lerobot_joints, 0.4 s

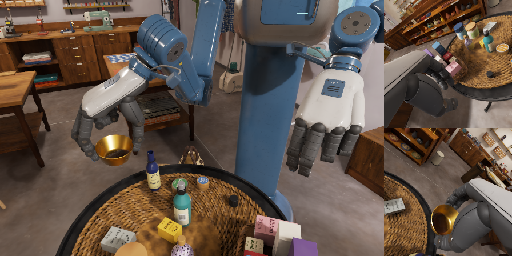R joints 22 5 0 109 149 105 -141, 716 -403 1199, -1 -10 -100, 55 -83 7, 72, tips 21 16 177, 33 109 178, 9 110 178, -14 61 79, -31 59 72. L joints 96 33 -118 118 40 -58 89, 661 33 1199, 0 0 -100, -95 31 0, 32, tips 21 -40 177, 34 -93 178, 9 -93 177, -14 -57 94, -30 -55 84. Torso joints 708. Camera 1130 -97 1536, -83 -22 -51, -24 97 -2
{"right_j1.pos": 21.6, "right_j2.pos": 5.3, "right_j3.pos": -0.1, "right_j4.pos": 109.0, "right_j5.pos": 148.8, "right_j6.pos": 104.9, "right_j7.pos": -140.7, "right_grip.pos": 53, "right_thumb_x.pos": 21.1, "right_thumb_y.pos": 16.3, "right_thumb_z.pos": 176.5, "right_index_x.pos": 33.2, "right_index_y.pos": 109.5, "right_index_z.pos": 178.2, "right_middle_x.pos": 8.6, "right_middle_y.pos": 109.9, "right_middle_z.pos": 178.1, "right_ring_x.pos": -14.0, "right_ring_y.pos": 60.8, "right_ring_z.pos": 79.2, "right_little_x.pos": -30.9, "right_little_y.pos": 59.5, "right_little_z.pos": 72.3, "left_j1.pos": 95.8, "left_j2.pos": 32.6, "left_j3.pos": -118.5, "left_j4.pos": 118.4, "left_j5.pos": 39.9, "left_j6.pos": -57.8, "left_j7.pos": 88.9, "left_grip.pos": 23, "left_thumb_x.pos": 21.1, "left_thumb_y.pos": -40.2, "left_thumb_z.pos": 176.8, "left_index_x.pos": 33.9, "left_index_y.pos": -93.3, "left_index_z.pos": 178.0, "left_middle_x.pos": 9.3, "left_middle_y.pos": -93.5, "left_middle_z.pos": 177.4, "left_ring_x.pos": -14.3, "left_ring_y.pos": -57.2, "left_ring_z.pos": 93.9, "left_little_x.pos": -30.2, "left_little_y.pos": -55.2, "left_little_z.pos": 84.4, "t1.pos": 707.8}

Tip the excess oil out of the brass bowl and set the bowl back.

{"right_j1.pos": 21.4, "right_j2.pos": 1.8, "right_j3.pos": 2.3, "right_j4.pos": 105.0, "right_j5.pos": 152.7, "right_j6.pos": 99.2, "right_j7.pos": -135.9, "right_grip.pos": 42, "right_thumb_x.pos": 21.5, "right_thumb_y.pos": 31.1, "right_thumb_z.pos": 175.6, "right_index_x.pos": 33.1, "right_index_y.pos": 100.5, "right_index_z.pos": 177.2, "right_middle_x.pos": 8.7, "right_middle_y.pos": 102.9, "right_middle_z.pos": 176.7, "right_ring_x.pos": -14.3, "right_ring_y.pos": 60.6, "right_ring_z.pos": 79.3, "right_little_x.pos": -30.1, "right_little_y.pos": 59.1, "right_little_z.pos": 73.2, "left_j1.pos": 95.8, "left_j2.pos": 32.6, "left_j3.pos": -118.5, "left_j4.pos": 118.4, "left_j5.pos": 39.9, "left_j6.pos": -57.8, "left_j7.pos": 88.9, "left_grip.pos": 23, "left_thumb_x.pos": 21.0, "left_thumb_y.pos": -40.2, "left_thumb_z.pos": 176.8, "left_index_x.pos": 34.0, "left_index_y.pos": -93.4, "left_index_z.pos": 177.9, "left_middle_x.pos": 9.3, "left_middle_y.pos": -93.4, "left_middle_z.pos": 177.4, "left_ring_x.pos": -14.4, "left_ring_y.pos": -57.1, "left_ring_z.pos": 93.2, "left_little_x.pos": -29.8, "left_little_y.pos": -55.1, "left_little_z.pos": 84.3, "t1.pos": 707.8}
